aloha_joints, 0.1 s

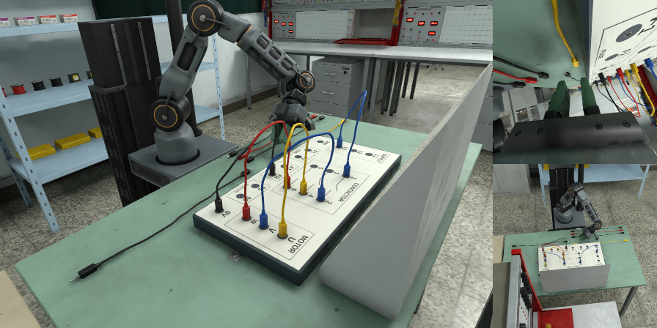R joints -36 22 110 -41 78 -28, 423 111 71, 9 -72 -69, 98 -4 18, 22. Torso joints 341. Base. Camera 906 -589 431, -59 66 -46, 76 64 -5
[-0.620, 0.390, 1.924, -0.715, 1.358, -0.482, 0.23, 0.341, 0.000, 0.000, 0.000]

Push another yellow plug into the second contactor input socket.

[-0.646, 0.416, 1.934, -0.770, 1.368, -0.459, 0.23, 0.341, 0.000, 0.000, 0.000]
